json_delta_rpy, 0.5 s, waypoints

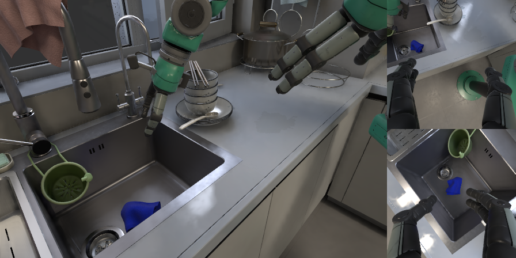R 809 -79 962, 42 8 -90, 17 -98 0, 56, tips 0 -37 145, 12 36 147, -12 36 146. L 512 40 1116, 16 -55 -82, -92 -37 7, 126, tips 0 75 145, 12 -74 147, -12 -74 147. Camera 691 375 1225, 3 -85 -53, -100 -2 -3

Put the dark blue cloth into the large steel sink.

{"done": true}
